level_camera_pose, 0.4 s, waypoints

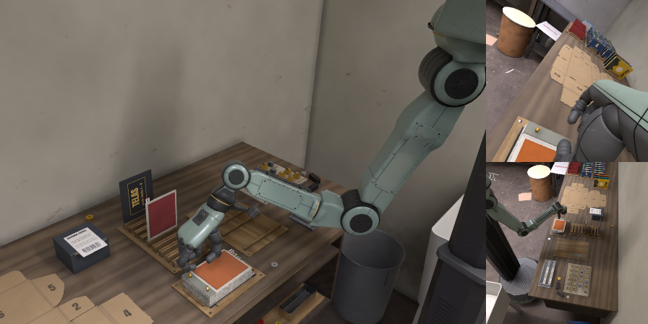R -85 802 886, 1 100 0, -80 1 -60, 17, tips 23 31 129, 23 81 131, 8 52 89, -13 48 80. Base. Camera 899, 2 48 88, 100 -3 0
R479701472501600500420501440017t500500500i500500500m500500500r500500500 B500500500

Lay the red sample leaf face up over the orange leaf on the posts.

R479699472501600500418501443017
